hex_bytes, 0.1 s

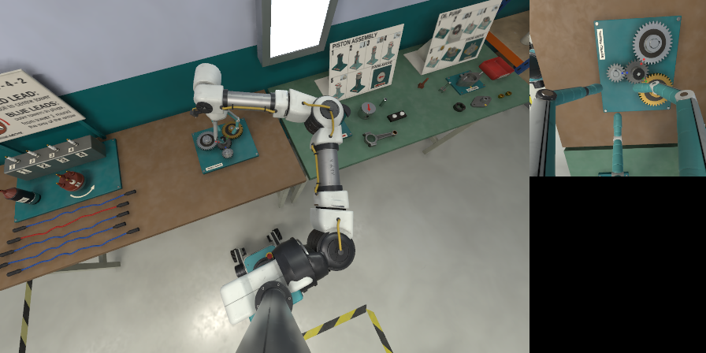R -176 767 492, -1 100 0, 22 1 98, 59, tips 0 -36 199, 31 18 199, -32 18 200. Base. Camera 960, 0 93 36, 100 0 0

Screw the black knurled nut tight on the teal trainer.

done
